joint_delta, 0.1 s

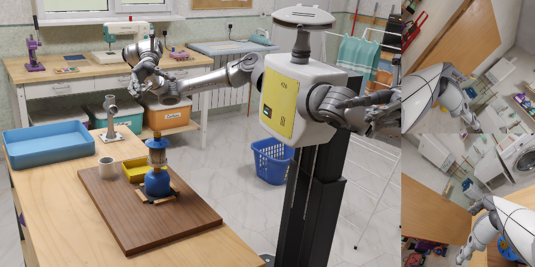R joints 54 40 -15 102 -91 66 -99, 578 -16 440, -27 94 -21, 93 20 -31, 104, tips 9 -10 133, 26 112 135, 7 113 135, -10 43 72. L joints -51 57 99 133 -105 57 -71, 310 549 535, 97 -21 -13, -22 -97 -7, 73, tips 9 10 133, 16 -110 135, 6 -47 80, -11 -43 71. Torso joints 789. Base. Camera 919 1141 818, -36 -84 -41, -92 38 4

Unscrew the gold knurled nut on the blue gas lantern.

R573519420503490514457500t500500500i500500500r500500500 L500501501499501500499499t500500500i500498500m500500500r500500500 T499 B500500500
